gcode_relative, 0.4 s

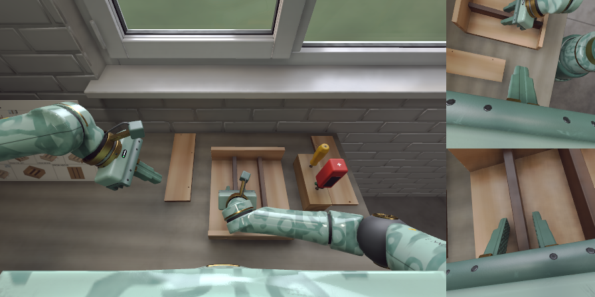R 400 -42 37, 67 0 -74, 0 -100 0, 38. L 330 161 265, 0 -50 -87, -100 0 0, 0. Base. Head 0 55. Camera 108 0 704, 57 0 -82, 0 -100 0

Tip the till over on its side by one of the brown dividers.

T1 G91 G1 X0.7 Y0.0 Z2.1 A0.7 B0.0 C0.0 S0.0
